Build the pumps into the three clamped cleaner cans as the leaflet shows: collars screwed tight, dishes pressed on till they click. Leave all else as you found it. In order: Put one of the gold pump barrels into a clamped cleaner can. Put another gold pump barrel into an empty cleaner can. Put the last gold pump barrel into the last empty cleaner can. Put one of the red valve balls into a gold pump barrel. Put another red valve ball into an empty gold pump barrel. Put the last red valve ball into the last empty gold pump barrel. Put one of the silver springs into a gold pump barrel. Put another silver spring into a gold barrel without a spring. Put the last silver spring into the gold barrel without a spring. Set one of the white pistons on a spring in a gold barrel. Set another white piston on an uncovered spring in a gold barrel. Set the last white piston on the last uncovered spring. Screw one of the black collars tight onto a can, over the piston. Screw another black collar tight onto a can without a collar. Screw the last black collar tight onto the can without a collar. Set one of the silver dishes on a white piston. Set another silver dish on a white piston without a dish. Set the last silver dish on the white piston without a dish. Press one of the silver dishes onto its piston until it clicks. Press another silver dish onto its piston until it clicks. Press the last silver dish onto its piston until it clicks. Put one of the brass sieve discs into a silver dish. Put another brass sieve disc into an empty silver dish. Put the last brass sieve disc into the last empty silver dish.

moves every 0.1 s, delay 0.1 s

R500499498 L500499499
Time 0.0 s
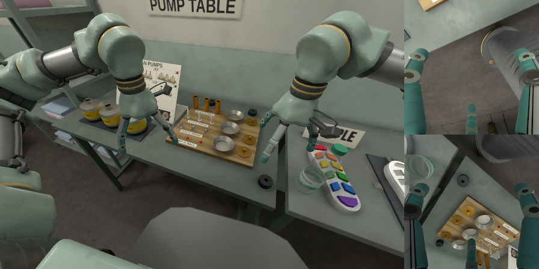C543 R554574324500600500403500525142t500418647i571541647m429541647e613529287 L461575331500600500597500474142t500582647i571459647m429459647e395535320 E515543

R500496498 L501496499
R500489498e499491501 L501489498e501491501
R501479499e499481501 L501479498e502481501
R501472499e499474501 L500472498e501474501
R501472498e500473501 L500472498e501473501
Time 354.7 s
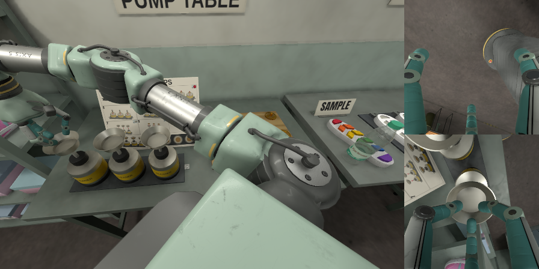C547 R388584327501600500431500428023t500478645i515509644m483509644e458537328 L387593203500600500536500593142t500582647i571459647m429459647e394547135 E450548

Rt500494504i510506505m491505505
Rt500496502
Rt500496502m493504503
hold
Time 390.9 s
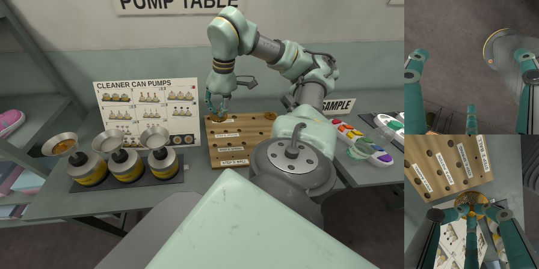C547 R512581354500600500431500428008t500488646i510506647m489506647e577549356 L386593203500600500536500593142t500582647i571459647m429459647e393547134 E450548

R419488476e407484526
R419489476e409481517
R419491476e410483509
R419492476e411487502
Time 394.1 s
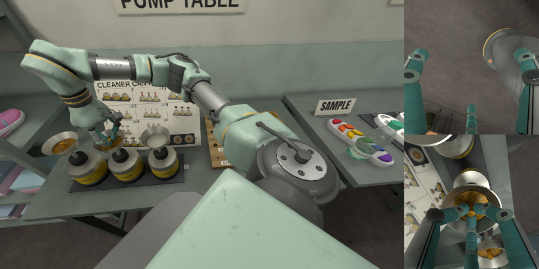C547 R424591330500600500431500428008t500487646i510505646m490506647e488549356 L387593203500600500536500593142t500582647i571459647m429459647e394547134 E450548

hold
hold
R503498500
R503498501
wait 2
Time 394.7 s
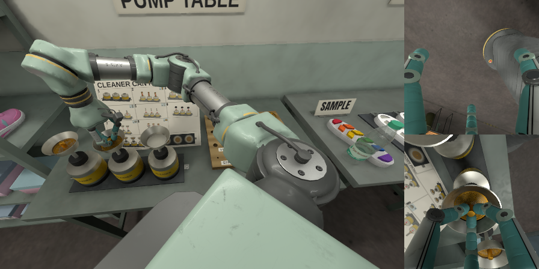C547 R425591330500600500431500428008t500487646i510505646m490506647e488549356 L387593203500600500536500593142t500582647i571459647m429459647e394547134 E450548

hold
R502499500t500506497i492495496m508495496
Rt500502499i497498499m503498499
Rt500499500i501500500m499500500
Rt500498500i502501500m498501500
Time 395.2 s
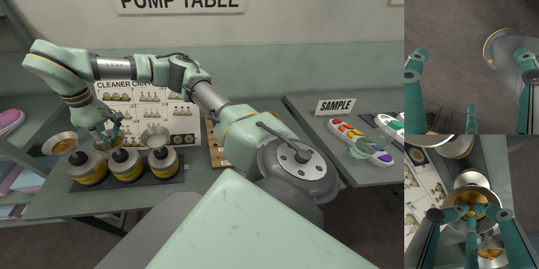C547 R425591330500600500431500428010t500486647i511506647m489506647e488549356 L387593203500600500536500593142t500582647i571459647m429459647e394547134 E450548

Rt500497500i503502500m497502500
Rt500496499i503502499m497502499
Rt500491500i508505500m492505500
Rt500493500
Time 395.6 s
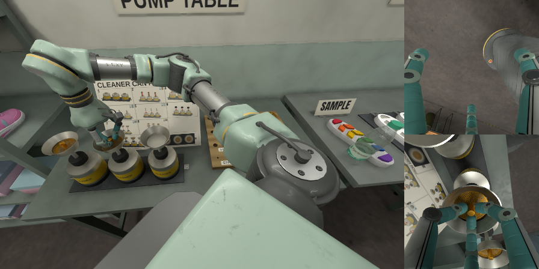C547 R425591330500600500431500428017t500483646i514507646m486508647e488549356 L387593203500600500536500593142t500582647i571459647m429459647e394547134 E450548

Ri506504500m494504500
hold
R502497500
R502488500
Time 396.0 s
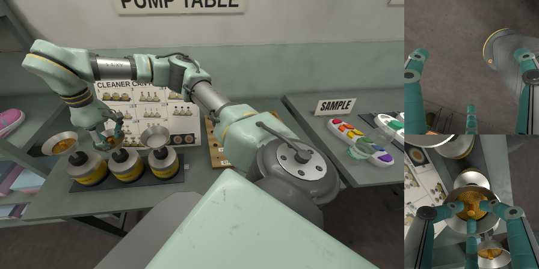C547 R425591330500600500431500428031t500477646i520512646m480512647e488549356 L387593203500600500536500593142t500582647i571459647m429459647e394547134 E450548

R505478501
R515472507
R529471513
R545476522
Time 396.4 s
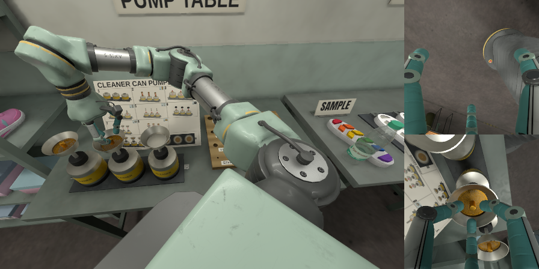C547 R427585331500600500431500428032t500477646i521512646m479512647e489545357 L387593203500600500536500593142t500582647i571459647m429459647e394547134 E450548

R558483527500501500500
R565491531
R568496532
R568499532
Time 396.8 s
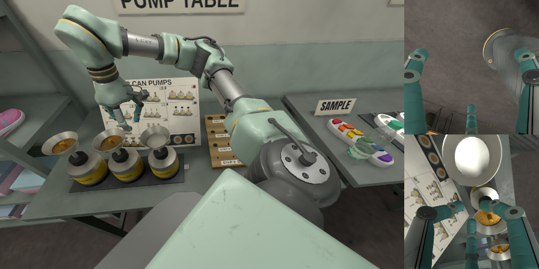C547 R445579340500600500430500428032t500477646i521512646m479512647e505542363 L387593203500600500536500593142t500582647i571459647m429459647e394547134 E450548

R567502532
R567503532
R567505532500501500500
R567506532
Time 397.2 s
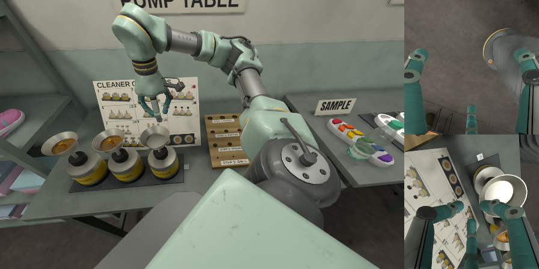C547 R467580351500600500430500428032t500477646i521512646m479512647e529543368 L386593203500600500536500593142t500582647i571459647m429459647e394547134 E450548

R567507531
R567507531
R567508531
R566508531
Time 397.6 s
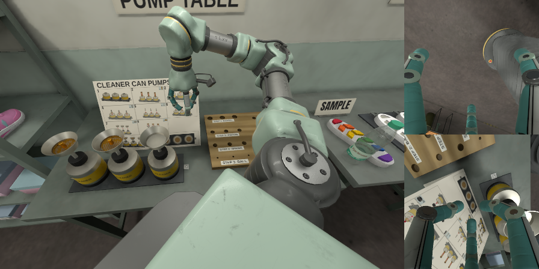C547 R488583362499600500429500429032t500477646i521512646m479512647e553544365 L386593203500600500536500593142t500582647i571459647m429459647e393547134 E450548

R566509531500501499500
R566509531
R566510531
R566510531
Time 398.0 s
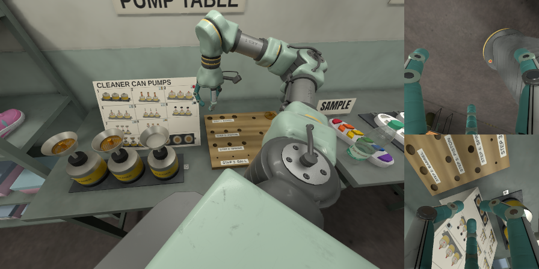C547 R510586372500600500429500430032t500477646i521512646m479512647e574547358 L386593203500600500536500593142t500582647i571459647m429459647e393547134 E450548

R566511531
R566511531501501500500
R566512531
R565513530
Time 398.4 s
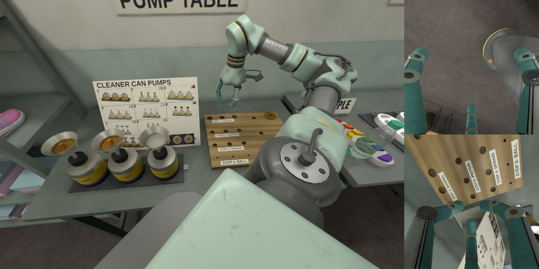C547 R532590383499600500429499430032t500477646i521512646m479512647e589549348 L386593203500600500536500593142t500582647i571459647m429459647e393547134 E450548

R565514530
R565515530500501499500
R565516530
R565517530
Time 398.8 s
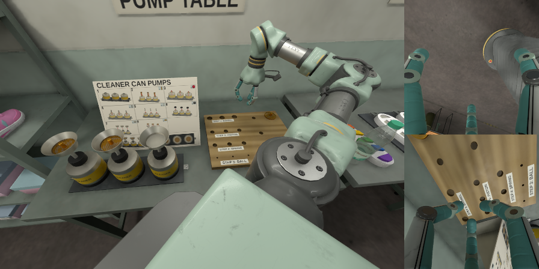C547 R553595394499600500428499431032t500477646i521512646m479512647e597549341 L386593203500600500536500593142t500582647i571459647m429459647e393547134 E450548

R564519530
R563522529e502503499
R562525529501501500500e498505504
R560528528e492505509
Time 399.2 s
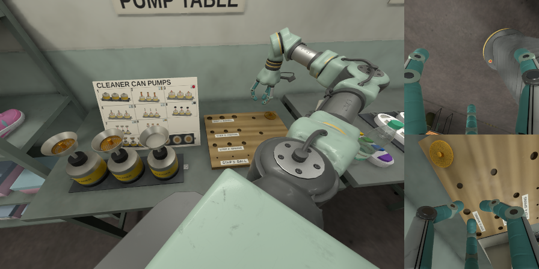C547 R574602404499600499428499431032t500477646i521512646m479512647e599548338 L386593203500600500536500593142t500582647i571459647m429459647e393547134 E450548

R558532527e487504514
R553539524e481505519
R545544521
R532542515
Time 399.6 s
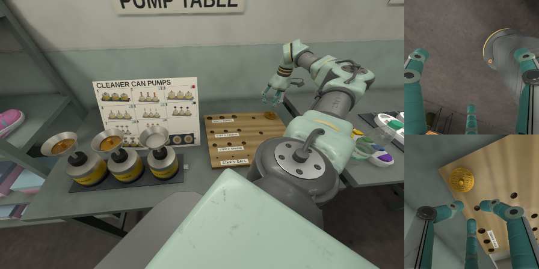C547 R593614413499600499427499431032t500477646i521512646m479512647e595550342 L386593203500600500536500593142t500582647i571459647m429459647e392547134 E450548

R520534508501501499500
R510521503
hold
hold
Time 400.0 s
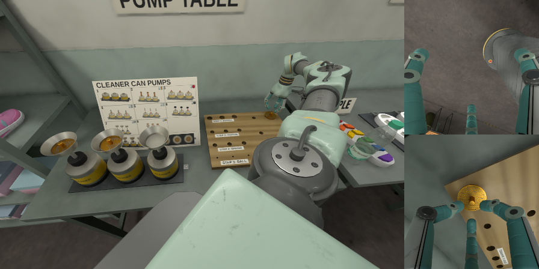C548 R599626416499600500427499432032t500477646i521512646m479512647e589552348 L386592203500600500536500593142t500582647i571459647m429459647e392547134 E450548

hold
hold
hold
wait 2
R498498498
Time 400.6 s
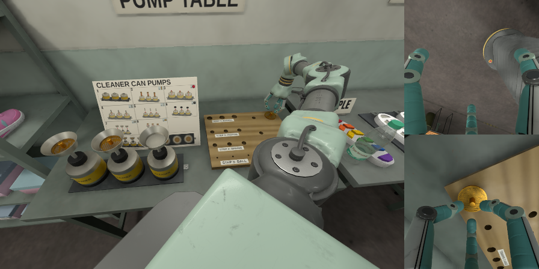C547 R599626416500600500427500432032t500477646i521512646m479512647e588552348 L386592203500600500536500593142t500582647i571459647m429459647e392547134 E450548

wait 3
R500498498
hold
hold
R500510498t500505500i496498500m504498500
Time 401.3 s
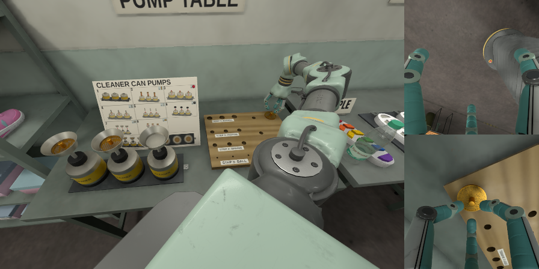C547 R599626416500600500427500432032t500477646i521512646m479512647e589552348 L386593203500600500536500593142t500582647i571459647m429459647e392547134 E450548

R501520498
R501522498i496498500m504498500
R502515498t500505500i496498500m504497500
R501507498t500505500i496498500m504497500
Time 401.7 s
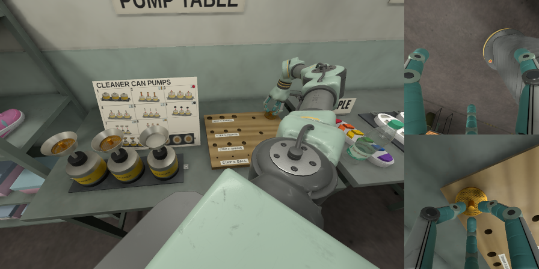C547 R599631416500600500427500432024t500481646i518510646m482510647e587553349 L386593203500600500536500593142t500582647i571459647m429459647e392547134 E450548

Ri496498500m504497500
Rt500505500i496498500m505498500
Rt500505500i496497500m505498500
Rt500505500i496497500m505498500
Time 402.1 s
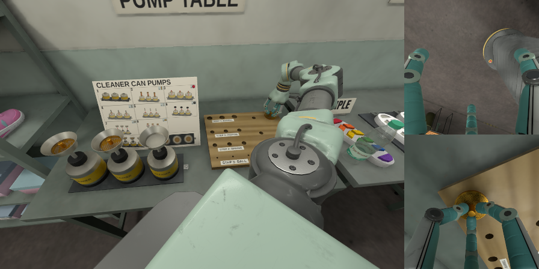C547 R599633416500600500427500432014t500486646i513508647m487507647e587554349 L386592203500600500536500593142t500582647i571459647m429459647e392547134 E450548

Rt500501500i499499500m501499500
Rt500503498i495497497m505497497
Rt500507496i491495494m509494494
Rt500509495i489494493m512493493
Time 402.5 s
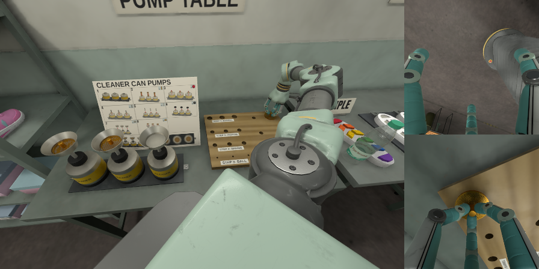C547 R599633416500600500427500432010t500488647i512507647m489507647e587554349 L386593203500600500536500593142t500582647i571459647m429459647e393547134 E450548

R500497499
R500491499
R498483497
R488475491
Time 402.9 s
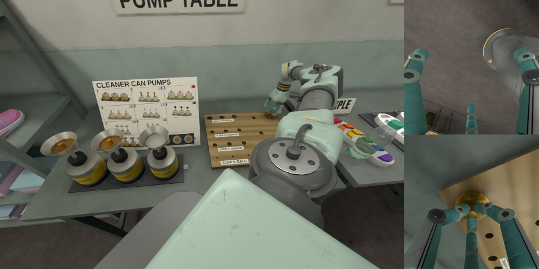C548 R599632416500600500427500432008t500489646i511506646m489506647e587554349 L386592203500600500536500593142t500582647i571459647m429459647e392547134 E450548

R477469485
R464465477e530494473 Le498500501
R455464472e527496474
R449466468e523498477
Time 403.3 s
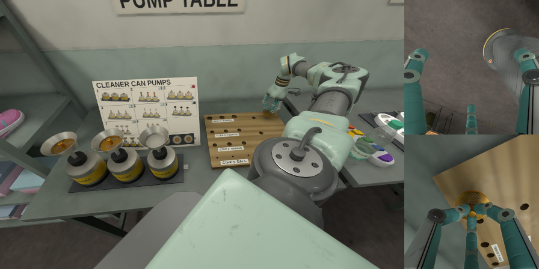C547 R591623411500600500427500432008t500489646i511506646m489506647e594551343 L386593203500600500536500593142t500582647i571459647m429459647e392547134 E450548

R446469467
R445471466
R444472466
R445473465
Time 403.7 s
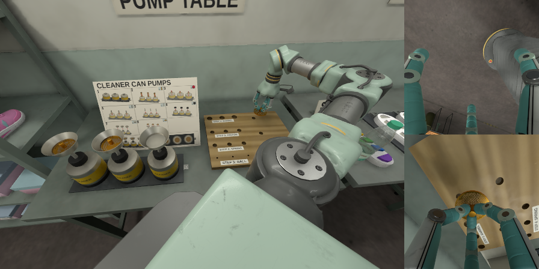C547 R574613401500600501427500432008t500489646i511506646m489506647e601550336 L386593203500600500536500593142t500582647i571459647m429459647e392547134 E450548

R445474465
R445475465e494500508
R444475465e490502512
R443476465e486503516
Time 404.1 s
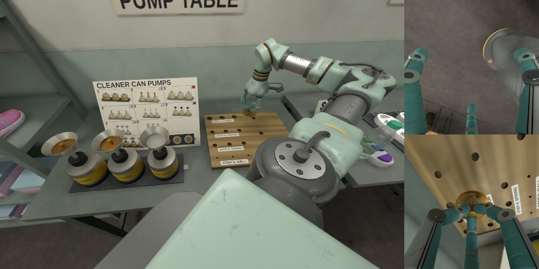C547 R555605390500600500427500432008t500489646i511506646m489506647e602549336 L386593203500600500536500593142t500582647i571459647m429459647e392547134 E450548

R443476465
R444477465
R444476466
R444477465
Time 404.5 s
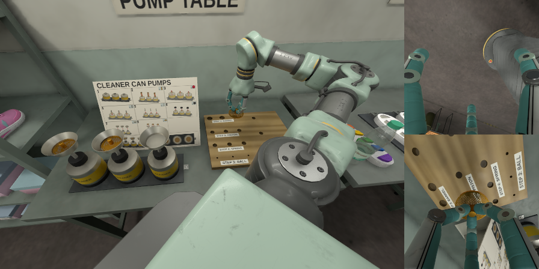C547 R536598378500600500427500432008t500489646i511506646m489506647e597550341 L386593203500600500536500593142t500582647i571459647m429459647e393547134 E450548

R444477465
R444478465
R444478465
R443479465
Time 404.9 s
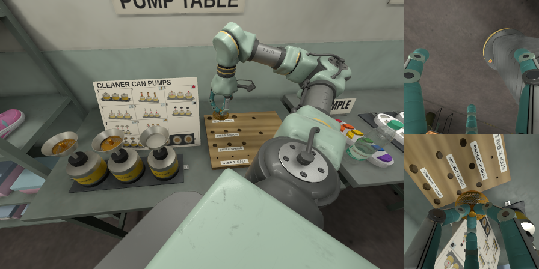C547 R517591367500600500427500432008t500489646i511506646m489506647e586548351 L386593203500600500536500593142t500582647i571459647m429459647e393547134 E450548

R443479465
R443480465e437490528
R444481464e434487524
R443482464
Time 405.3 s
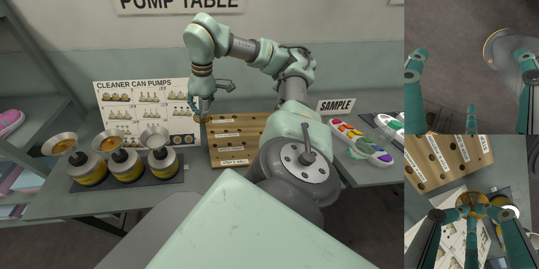C547 R498584356500600500427500432008t500489646i511506646m489506647e568546361 L386593203500600500536500593142t500582647i571459647m429459647e393547134 E450548

R443484464
R442487464
R442490465
R445496466
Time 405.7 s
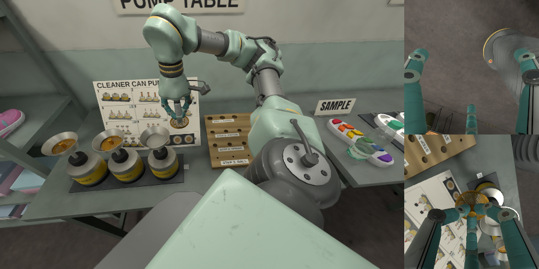C547 R479579344500600500427500432008t500489646i511506646m489506647e545542367 L386593203500600500536500593142t500582647i571459647m429459647e393547134 E450548

R450502468
R463510475
R476515484
R489513492i491495495m511493493
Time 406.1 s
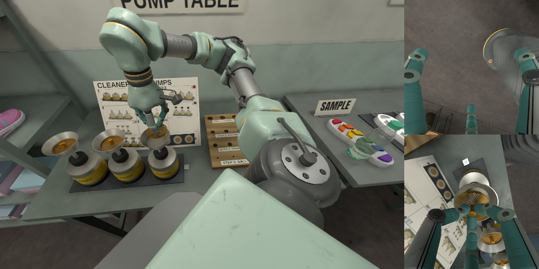C547 R463581334500600500427500432008t500489646i511506646m489506647e523542367 L386593203500600500536500593142t500582647i571459647m429459647e394547134 E450548

hold
hold
hold
hold
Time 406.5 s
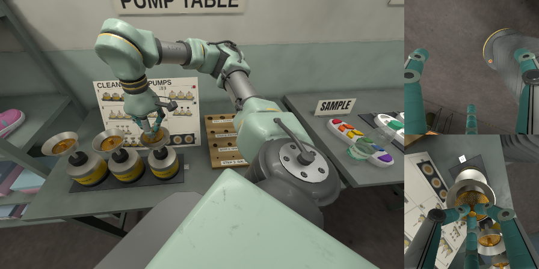C547 R461583333500600500427500432008t500489646i511506646m489506646e519545367 L386593203500600500536500593142t500582647i571459647m429459647e393547134 E450548

hold
hold
R502499500
R503500501
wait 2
R502499501
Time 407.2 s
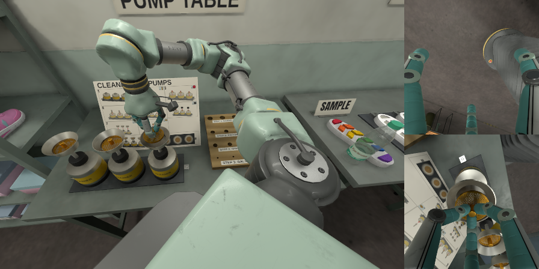C547 R461584333500600500427500432008t500489646i511506646m489506646e520545367 L386593203500600500536500593142t500582647i571459647m429459647e393547134 E450548

hold
hold
hold
R502505500
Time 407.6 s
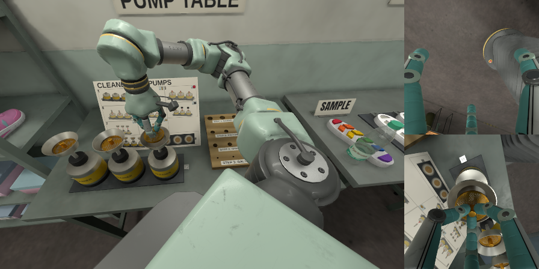C547 R461584334500600500427500432008t500489646i511506646m489506646e520545367 L386593203500600500536500593142t500582647i571459647m429459647e393547134 E450548

R503511500
R503514500
R502512500
R501508500
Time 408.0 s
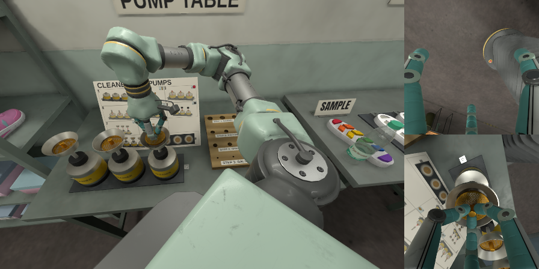C547 R462587334500600500427500432008t500489646i511506646m489506646e520547367 L386593203500600500536500593142t500582647i571459647m429459647e393547134 E450548

R501505500
R502504500
R502504499
R502505499
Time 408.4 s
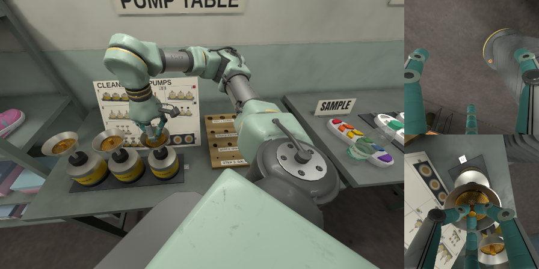C547 R462589334500600500427500432008t500489646i511506646m489506646e521549367 L386593203500600500536500593142t500582647i571459647m429459647e393547134 E450548

R501505500
R501503500
hold
hold
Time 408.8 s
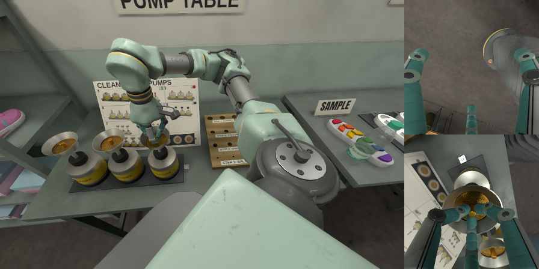C547 R462591334500600500427500432008t500489646i511506646m489506646e521550367 L386593203500600500536500593142t500582647i571459647m429459647e393547134 E450548

hold
Rt500504498i495497498m505496497
Rt500499500i499500500m501500500
Rt500498500i501501500m499501500
Rt500497500i502501500m498501500
Rt500497499i503502499m497502499
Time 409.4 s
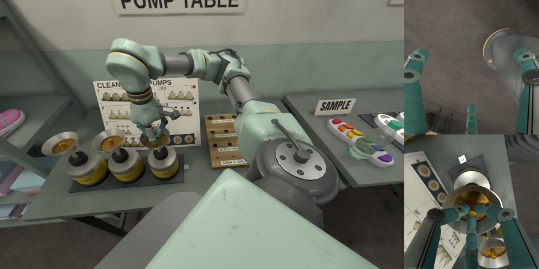C547 R462591334500600500427500432011t500487647i512507647m488507647e521550367 L386593203500600500536500593142t500582647i571459647m429459647e393547134 E450548

Rt500492500i507504500m493504500
Rt500484500i514508500m486508500
Rt500478501i519511501m482511501
Rt500483500i514508500m485509500
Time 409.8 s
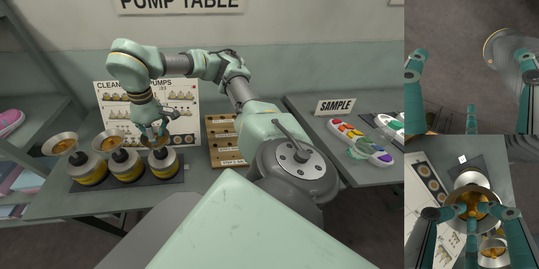C547 R462591334500600500427500432026t500479646i518511646m482510646e521550367 L386593203500600500536500593142t500582647i571459647m429459647e393547134 E450548

hold
Rt500493500i506504500m493504500
Rt500493501i507504501m493504501
Rt500493501i507504501m493504501
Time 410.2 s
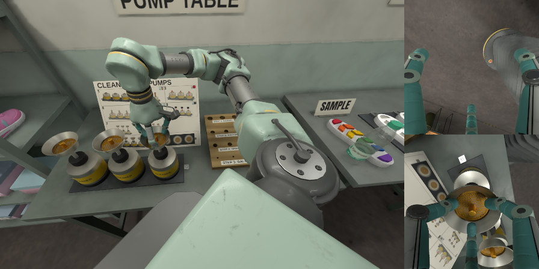C547 R462591334500600500427500432051t500467645i529516646m471517646e521550367 L386593203500600500536500593142t500582647i571459647m429459647e393547134 E450548

R502501500500500499500t500492502i507504502m493504501
R502497500t500491502i508505502m493504501
R502488500t500491502m493505501
R502477500t500491502i508505501m492505501
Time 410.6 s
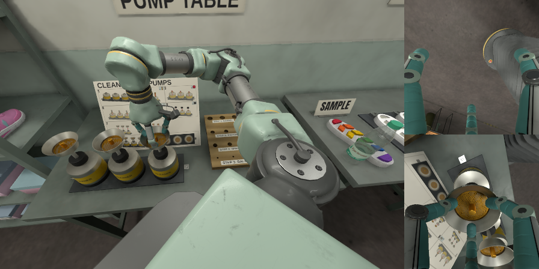C547 R462590334500600500427500432054t500465646i530517646m469517646e521549368 L386593203500600500536500593142t500582647i571459647m429459647e393547134 E450548

R501464500i507505500
R501456500t500500499i501501500m499500500
R501452499t500504499i496498499m503498500
R502456499t500505499m504497500
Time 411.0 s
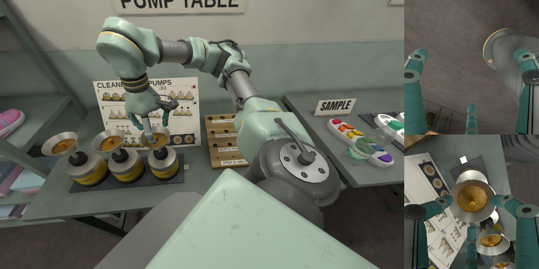C547 R462581334500600500427500432071t500457648i538522647m462522647e520543367 L386593203500600500536500593142t500582647i571459647m429459647e393547134 E450548

R502463499m504498500
R502474500
Ri499499500
hold
